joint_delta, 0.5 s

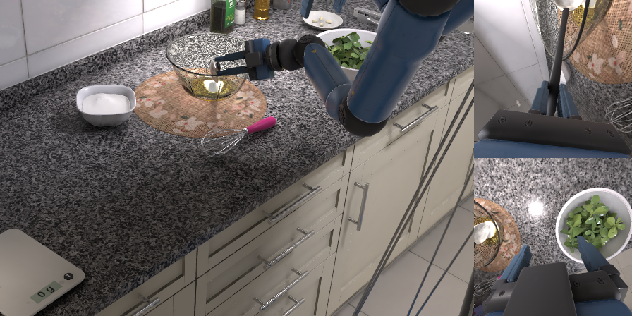R joints 9 30 90 -3 -106 10, 632 -313 221, 22 -8 -97, -34 -94 0, 94. L joints -34 18 74 -66 -63 140, 654 52 172, 84 42 -35, -48 26 -84, 22. Torso joints 845. Camera -471 1336 1067, 53 -64 -56, -74 -66 6

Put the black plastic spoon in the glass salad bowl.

L536633436742294475478
